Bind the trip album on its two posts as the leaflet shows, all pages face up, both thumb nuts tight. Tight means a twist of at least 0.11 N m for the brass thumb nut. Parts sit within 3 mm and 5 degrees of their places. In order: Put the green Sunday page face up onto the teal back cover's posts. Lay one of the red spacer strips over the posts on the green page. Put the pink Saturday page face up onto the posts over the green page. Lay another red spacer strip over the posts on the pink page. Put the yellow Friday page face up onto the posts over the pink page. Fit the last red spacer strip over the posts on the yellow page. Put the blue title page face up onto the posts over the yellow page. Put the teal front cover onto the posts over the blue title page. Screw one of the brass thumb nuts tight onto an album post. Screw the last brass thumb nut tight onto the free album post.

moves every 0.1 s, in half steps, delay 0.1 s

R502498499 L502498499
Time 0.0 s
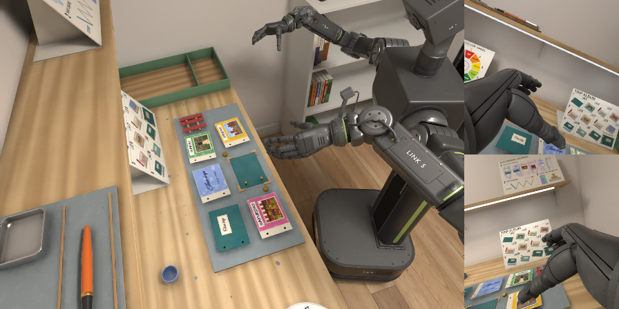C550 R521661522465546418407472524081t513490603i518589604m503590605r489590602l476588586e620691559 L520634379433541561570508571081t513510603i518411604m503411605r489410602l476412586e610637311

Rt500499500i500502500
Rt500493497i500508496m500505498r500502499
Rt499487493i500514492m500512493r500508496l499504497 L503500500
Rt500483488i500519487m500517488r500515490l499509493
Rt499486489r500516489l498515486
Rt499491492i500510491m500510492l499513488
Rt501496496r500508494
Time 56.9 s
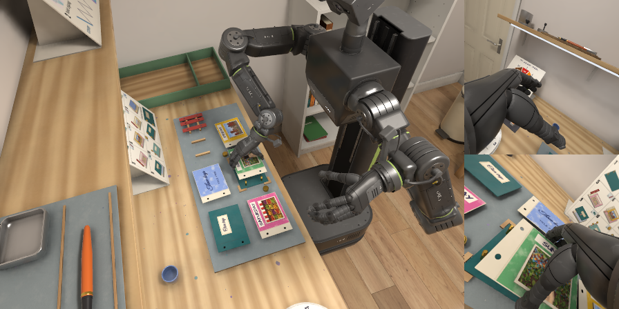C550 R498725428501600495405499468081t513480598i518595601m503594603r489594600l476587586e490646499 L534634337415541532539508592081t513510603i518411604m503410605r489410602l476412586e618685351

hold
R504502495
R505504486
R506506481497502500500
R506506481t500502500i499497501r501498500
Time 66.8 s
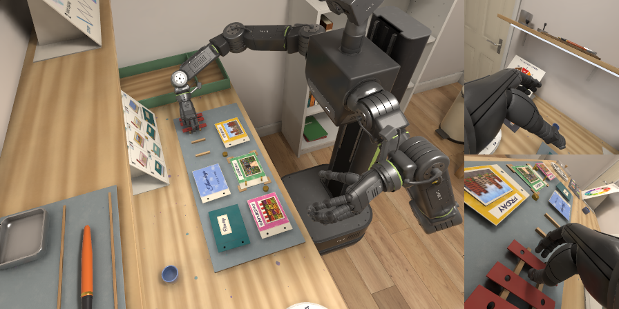C550 R443729486501600495530495405027t513519604i520559605m505560605r492534556l482533550e492666548 L534634337415541532539508592081t513510603i518411604m503410605r489410602l476412586e618685351

hold
hold
hold
Rt500505500i500496500m500496500
R501500502
Rm500496500
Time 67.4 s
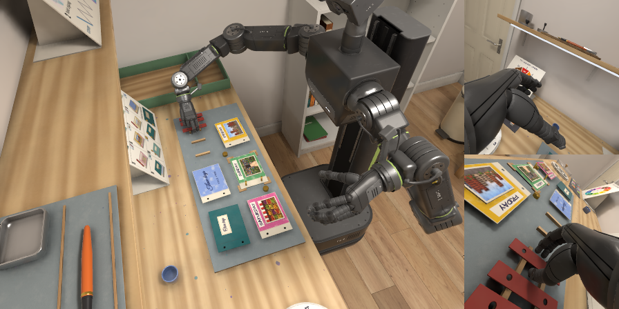C550 R443730486501600495530495405023t513521604i520557605m505558605r492534556l482533550e492667548 L534634337415541532539508592081t513510603i518411604m503410605r489410602l476412586e618685351

Rt500504500i500496500m500496500
Ri500496500m500496500
Rt500499500i500498500m500495500
Rt500504499m500499500l500500499
Rt501509498i500498499m500498499r500500497l500500498
R502496503m500499499l501500498
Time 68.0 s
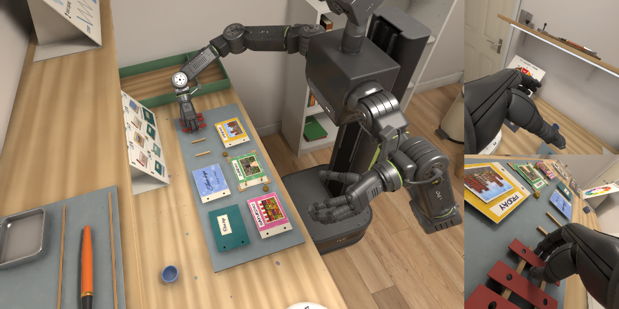C550 R443731486501600495530495405018t513523605i520554605m505553606r492534556l482533550e492667548 L534634337415541532539508592081t513510603i518411604m503410605r489410602l476412586e618685351

R503488500t501509498i499497499m500497498l501500498
R503480500i499496499m500496498r500500498l501500498
R501476502t500507498r500500498l500500498
R501472502r500500498l500500498
R501464502
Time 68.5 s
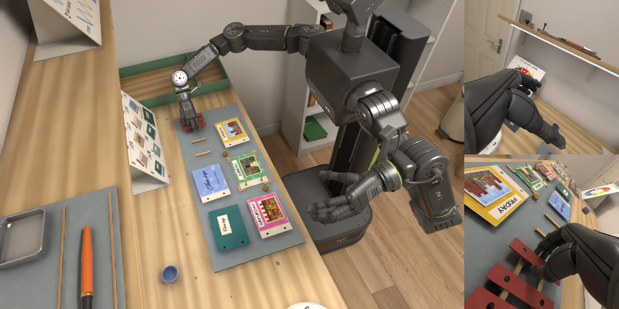C550 R443728486501600495530495405016t513525604i520554605m505554605r492534552l483533547e492666548 L534634337415541532539508592081t513510603i518411604m503410605r489410602l476412586e618685351

R501466502r500500498l500501498e498478501
R501476502e500482500
Re498492497
hold
Rr500501499l500501499
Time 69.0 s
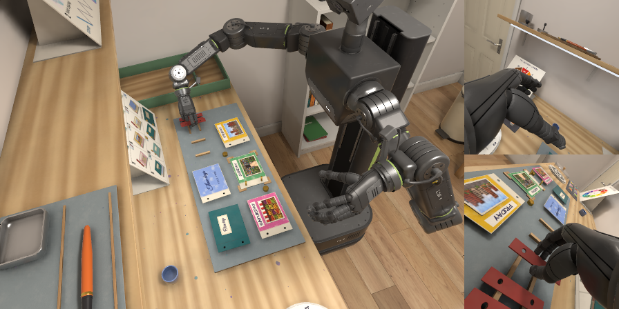C550 R443723486501600495530495405016t513525604i520554605m505554605r492534549l482534545e492662549 L535634337415541532539508592081t513510603i518411604m503410605r489410602l476412586e618685351

hold
R506498498
R524494478
R542490452r500501499
R563486427
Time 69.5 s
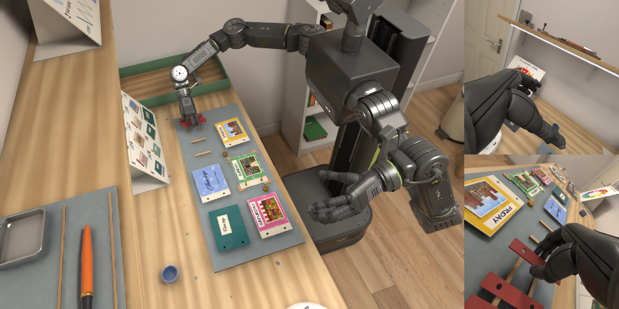C550 R445722483501600495530495405016t513525604i520554605m505554605r492535548l482535544e492663549 L534634337415541532539508592081t513510603i518411604m503410605r489410602l476412586e618685351

R576484410e496478491
R584482402500500500500
R587484399
R587486399
R587488399499500498500e486476453
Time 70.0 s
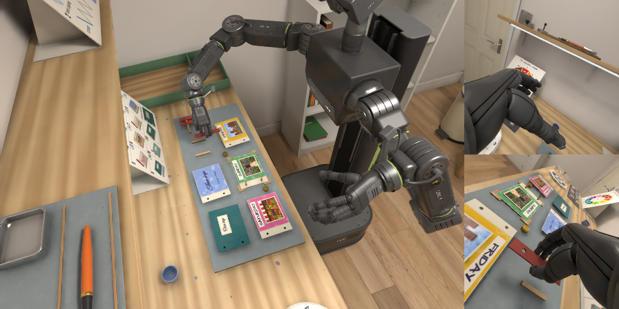C550 R461719464501600496530496405016t513525604i520554605m505554605r492535548l482535544e491658547 L535634337415541532539508592081t513510603i518411604m503410605r489410602l476412586e618685351

R586490400
R587492402
R586494400
R586496400500500500500e488470415
R587500399
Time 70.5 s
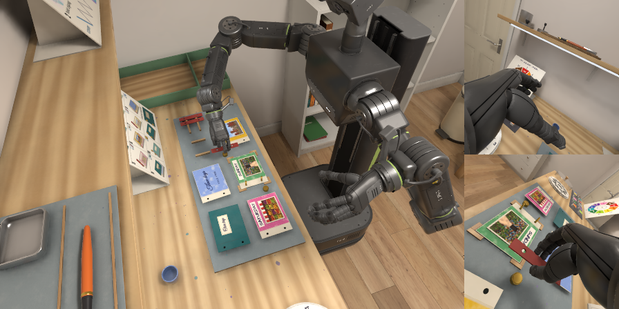C550 R480718441502600496530496405016t513525604i520554605m505554605r492535548l482535544e488653535 L534634337415541532539508592081t513510603i518411604m503410605r489410602l476412586e618685351

R587502399
R586504400499502498500
R584504404e509472394
R573504417
R559502435
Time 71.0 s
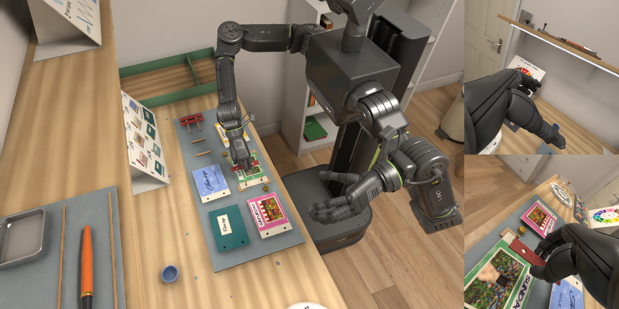C550 R496718421503600497529496404016t513525604i520554605m505554605r492535548l482535544e487647513 L534634337415541532539508592081t513510603i518411604m503410605r489410602l476412586e618685351

R538502460
R517500483
hold
hold
hold
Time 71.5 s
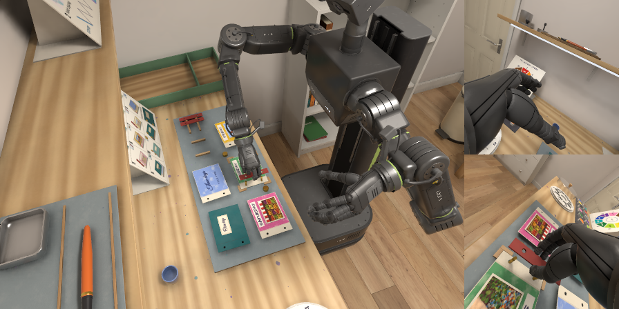C550 R504719412503600496529496404016t513525604i520554605m505554605r492535548l482535544e489645503 L534634337415541532539508592081t513510603i518411604m503410605r489410602l476412586e618685351

hold
R501510502
R501520502501498502500
R500530503
R500530503
R502524503501500502500
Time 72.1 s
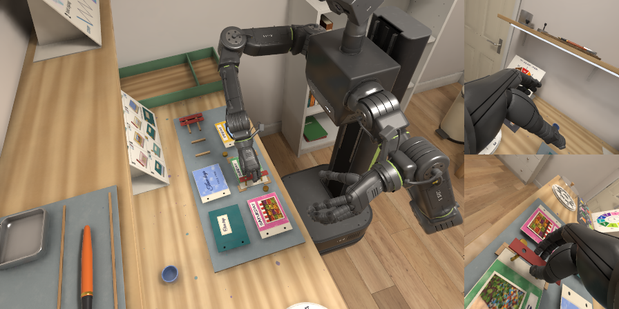C550 R504723412502600497530496405016t513525604i520554605m505554605r492535548l482535544e489647502 L534634337415541532539508592081t513510603i518411604m503410605r489410602l476412586e618685351

R502514503
R501508504
hold
R500502503
R500500500
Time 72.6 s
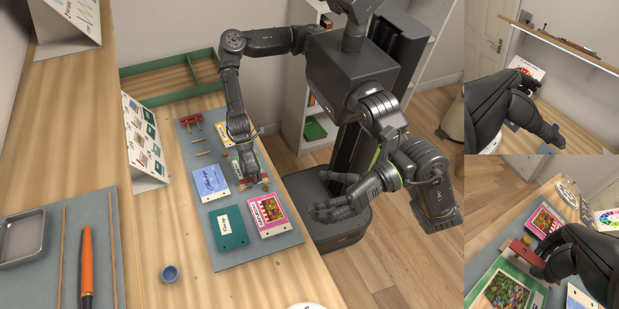C550 R504726413502600497530497405016t513525604i520554605m505554605r492535548l482535544e489648501 L535634337415541532539508592081t513510603i518411604m503410605r489410602l476412586e618685351

R502500499
R503500500
hold
R502500503
R502500503
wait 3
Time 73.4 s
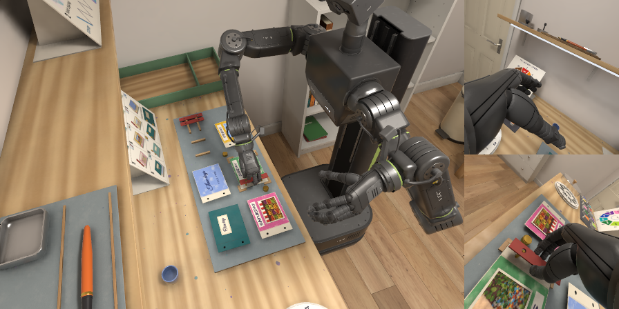C550 R504726412502600497530497405016t513525604i520554605m505554605r492535548l482535544e489649501 L534634337415541532539508592081t513510603i518411604m503410605r489410602l476412586e618685351

R500500503
hold
hold
R501500502
R501502502
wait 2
R502500503
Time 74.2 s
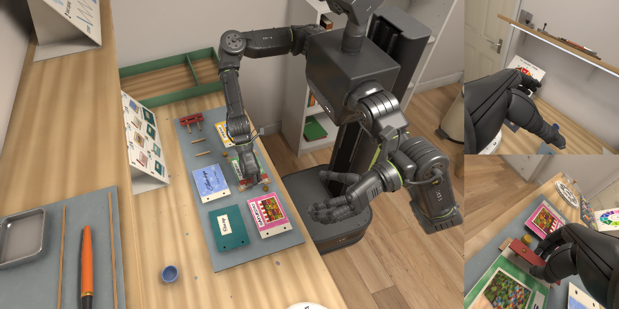C550 R504727412502600497530497405016t513525604i520554605m505554605r492535548l482535544e489649501 L534634337415541532539508592081t513510603i518411604m503410605r489410602l476412586e618685351

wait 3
R501502502
R501508502
R501512502
R501512502
R502512503
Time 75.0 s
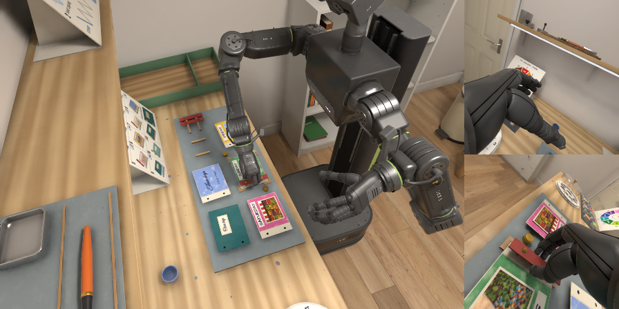C550 R504728412502600497530497405016t513525604i520554605m505554605r492535548l482535544e489650501 L534634337415541532539508592081t513510603i518411604m503410605r489410602l476412586e618685351

R502512503
hold
hold
hold
Rt501506499i500497500m500497500
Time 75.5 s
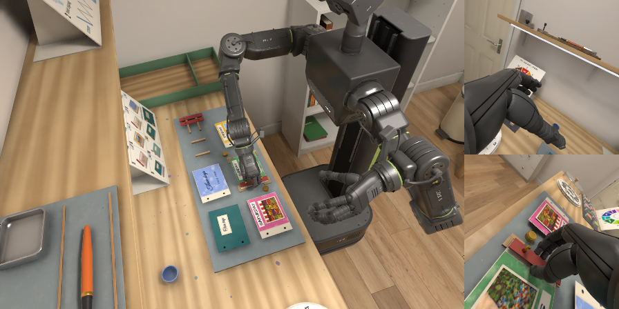C550 R504730412502600497530497405016t513525604i520554605m505554605r492535548l482535544e489651500 L535634337415541532539508592081t513510603i518411604m503410605r489410602l476412586e618685351

Rt500502500i500499500m500499500
Rt500499500i500501500m500501500
Rt500498500
Rt500498500i500502500m500502500
Rt500497500i500503500m500502500
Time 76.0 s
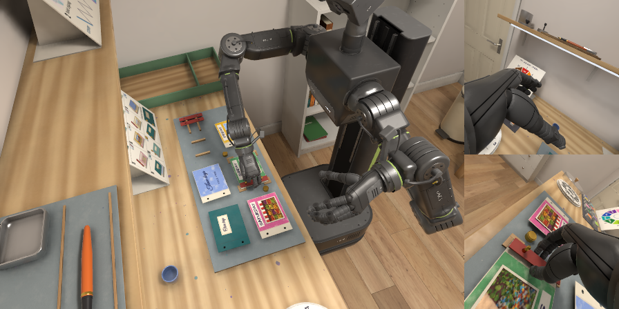C550 R504730412502600497530497405019t513524604i520556605m505556605r492535548l482535544e489651500 L535634337415541532539508592081t513510603i518411604m503410605r489410602l476412586e618685351

Rt500494500i500505500m500505500r500500501l500500501
Rt500493500r500500503l500498502
Rt500493500i500502500r500499503l501498503
Rt500494500r500497503l500499502
R501498502r500498503l500500502
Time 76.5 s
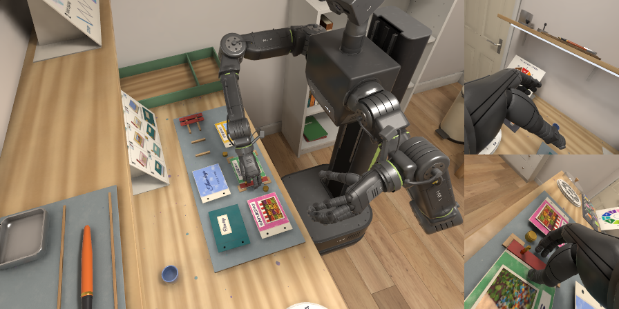C550 R504730412502600497530497405030t512518604i520560605m506561605r492535551l482533546e489651500 L535634337415541532539508592081t513510603i518411604m503410605r489410602l476412586e618685351

R501488502
R501474502r500500502
R501450502t500502500l500500501
R501436502r500500501l500500501
R501448502t500503500r500501502l501500503
